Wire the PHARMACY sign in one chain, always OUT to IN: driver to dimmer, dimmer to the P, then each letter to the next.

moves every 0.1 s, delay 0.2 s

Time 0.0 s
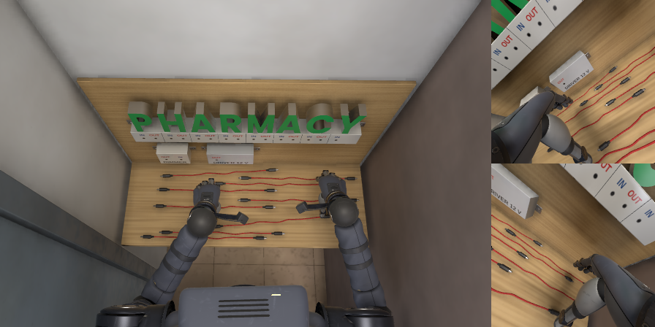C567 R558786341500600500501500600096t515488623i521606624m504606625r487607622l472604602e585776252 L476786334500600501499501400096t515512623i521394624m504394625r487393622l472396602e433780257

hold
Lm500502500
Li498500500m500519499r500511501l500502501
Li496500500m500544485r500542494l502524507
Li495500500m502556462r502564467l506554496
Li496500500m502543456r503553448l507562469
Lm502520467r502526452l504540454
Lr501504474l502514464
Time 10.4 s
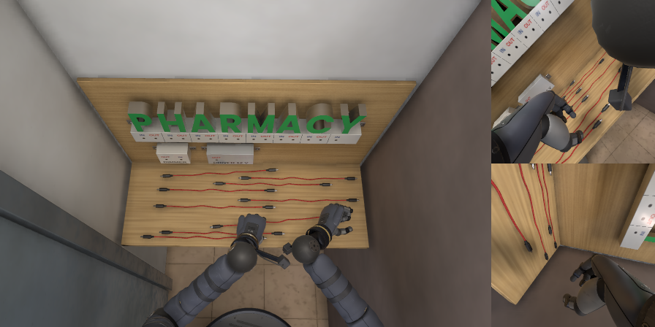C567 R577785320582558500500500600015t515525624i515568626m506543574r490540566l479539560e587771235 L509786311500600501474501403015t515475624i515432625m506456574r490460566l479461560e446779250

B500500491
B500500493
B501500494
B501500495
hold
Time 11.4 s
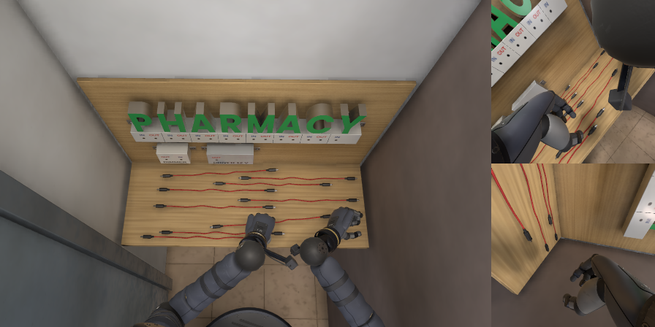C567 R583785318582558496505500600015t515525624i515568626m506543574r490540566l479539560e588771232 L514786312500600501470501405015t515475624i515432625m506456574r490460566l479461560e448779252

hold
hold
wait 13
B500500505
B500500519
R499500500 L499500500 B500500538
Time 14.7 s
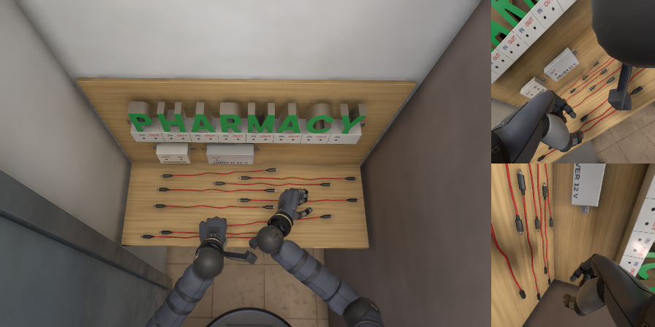C567 R546785335579557520476500597015t515525624i515568626m506543574r490540566l479539560e576771255 L482786310500600501498501400015t515475624i515432625m506456574r490460566l479461560e436779234

R500486500e500485500 L500486500e500485499
R500490499e500489499 L500490499e500489499
hold
hold
hold
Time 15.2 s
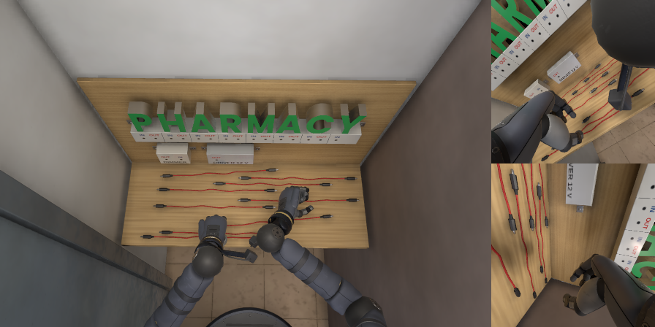C567 R546780335579558520476500597015t515525624i515568626m506543574r490540566l479539560e576766255 L482781310500600501498501400015t515475624i515432625m506456574r490460566l479461560e436774233

hold
hold
R495506497499501500500 L494495504500500503500e492497512
R490515494497503499500 L486489508500500507500e489494521
R484524491496504499500 L478484513500500512500
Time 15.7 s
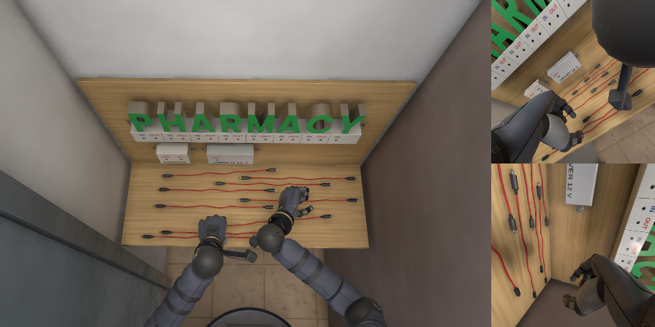C567 R546780335579558520476500597015t515525624i515568626m506543574r490540566l479539560e575767255 L481781310500600501498501400015t515475624i515432625m506456574r490460566l479461560e434774235

R480530488496505499500 L472482516500500515500
R477535485497506499500 L467481515500500517500
R477536484499506500500 L464483513500500517500
R479532485502506500500 L466487509500500515500
R483527487504505500500 L469492505500500513500
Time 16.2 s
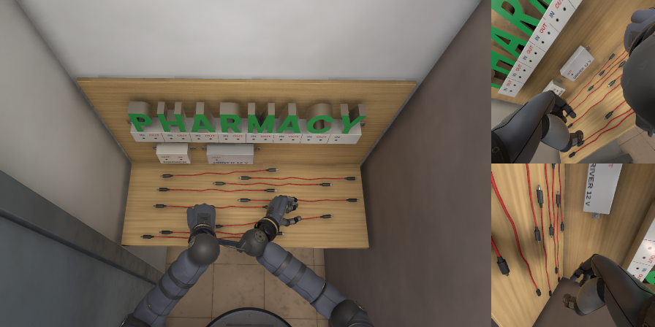C567 R536795329582557509485507599015t515525624i515568626m506543574r490540566l479539560e562770252 L466772317474597501498501400015t515475624i515432625m506456574r490460566l479461560e428769249

R488519491504503501500 L477495503500500510500
R492512494502502501500 L485497502500500507500
R496506497 L493499501
hold
hold
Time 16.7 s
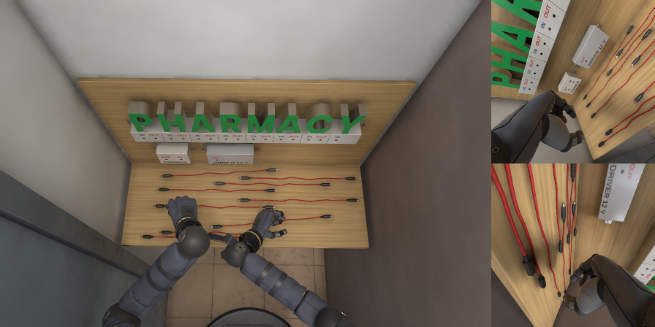C567 R529806323582557506492502600015t515525624i515568626m506543574r490540566l479539560e555771249 L452768319457590501499500400015t515475624i515432625m506456574r490460566l479461560e421765251

hold
Le505503498
R501500500501500500500 Le518510491
Le528514486
Le533514484
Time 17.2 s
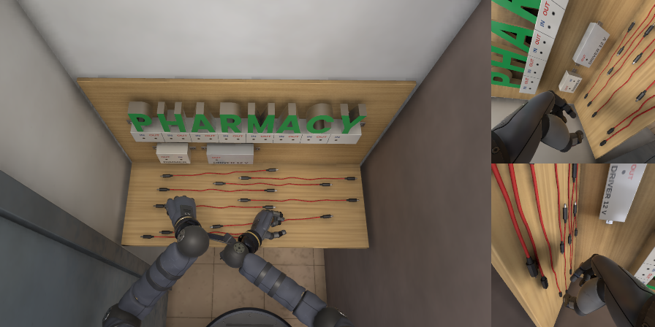C567 R529807323582557506492501600015t515525624i515568626m506543574r490540566l479539560e555771248 L452768320457590501498500400015t515475624i515432625m506456574r490460566l479461560e424767250

L501500499e535512485
Le533510486
hold
hold
Le503500499
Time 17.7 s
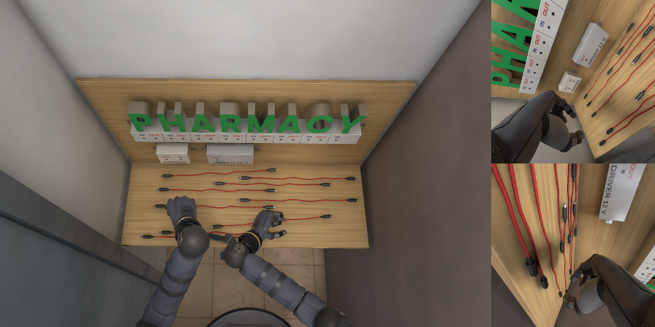C567 R529807323582557506492501600015t515525624i515568626m506543574r490540566l479539560e556771248 L452768319457590501499500400015t515475624i515432625m506456574r490460566l479461560e440773243

hold
hold
R498504498501501500500 L493501499500500503500
R495508496502502500500 L485502498500500505500
R491512494503502500500e495498503 L476503496500500507500
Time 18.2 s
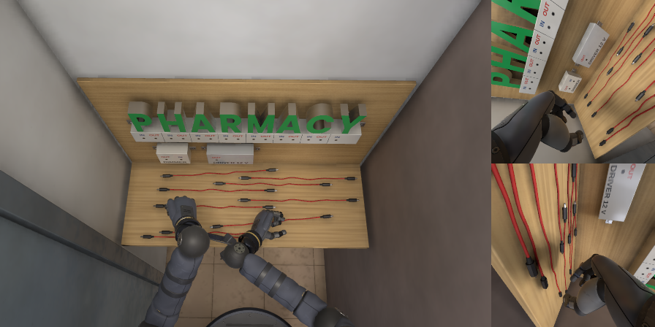C567 R529807323582557506493500600015t515525624i515568626m506543574r490540566l479539560e555771248 L451768319455589501499500400015t515475624i515432625m506456574r490460566l479461560e440773242

R490514493504502500500e496497508 L469505496500500510500
R491513493504503501500e496496508 L463512498500500513500
R493511494503503501500e495497507 L459519502500500515500
R496506497e497498505 L460526508500500516500
L463531514500500517500
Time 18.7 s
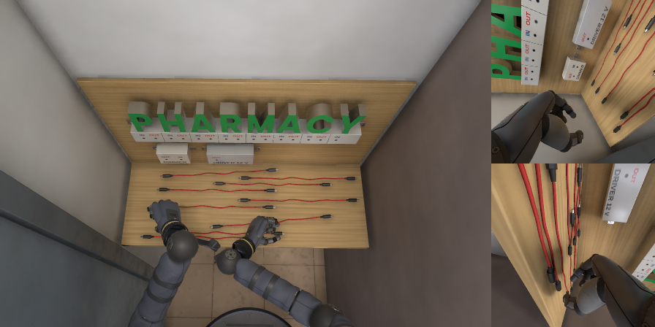C567 R524814320582557506497494600015t515525624i515568626m506543574r490540566l479539560e552769251 L433773319438578501499500400015t515475624i515432625m506456574r490460566l479461560e426772235

L470531518501500515500
L477528519501500513500
L484522516500500510500
L490516512500500507500
L495509506
